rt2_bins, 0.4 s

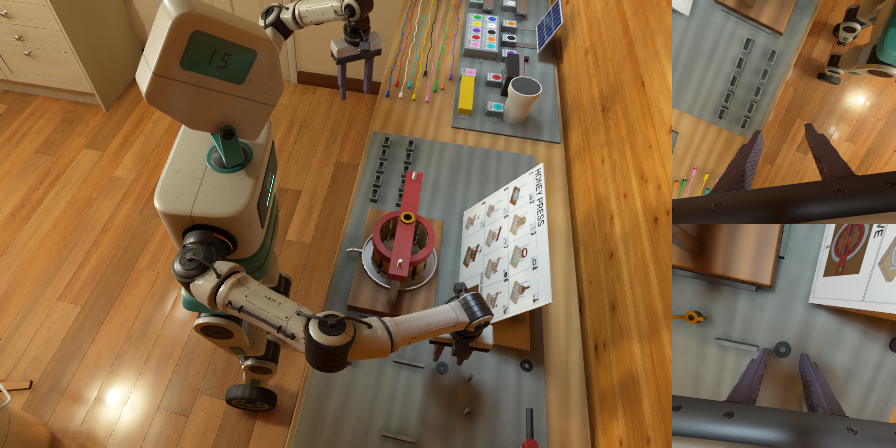R 601 -269 80, 0 0 -100, 100 -7 0, 46. L 321 410 319, 0 0 -100, -90 -43 0, 62. Base. Camera 366 -685 1178, -5 58 -81, 100 9 0

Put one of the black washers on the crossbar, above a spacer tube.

0 127 125 109 128 128 129 164 128 128 128 128 128 128 131 128 128 128
